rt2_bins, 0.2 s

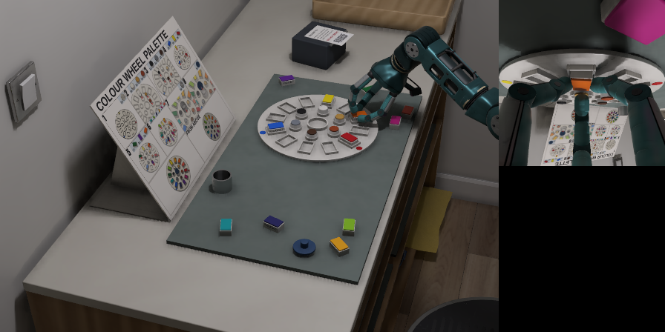R 447 -113 44, 56 32 -77, -11 94 31, 17, tips 0 -22 152, 17 10 152, -8 5 147. Base. Camera 104 1583 1121, 28 -76 -58, -94 -33 -3

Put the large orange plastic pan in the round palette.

0 128 128 129 128 128 128 223 128 126 129 131 130 129 127 129 128 128 128 128
